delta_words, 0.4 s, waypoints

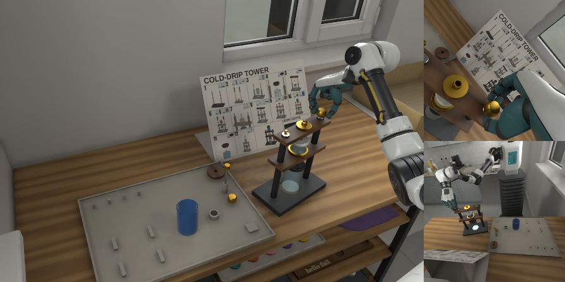R 337 549 898, 1 100 -1, -70 1 72, 27, tips 15 26 124, 24 67 125, 6 68 126, -10 41 65, -21 39 60. Base. Camera 825, 2 60 80, 100 -4 0

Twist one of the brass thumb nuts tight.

R left 1 away 1 ccw 29 tipleft 1 close 19t500506499i500497499m500496499r500500500l500500499 B500500500
